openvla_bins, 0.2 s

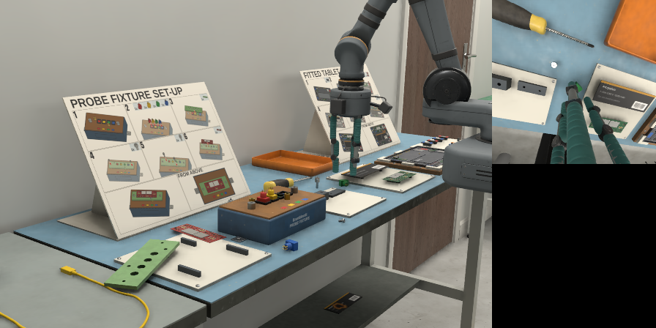R 257 9 1637, -1 97 22, -38 -21 90, 42. Base. Camera 429, 1 -97 -23

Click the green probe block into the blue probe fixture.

128 135 130 128 130 128 84 128 128 128
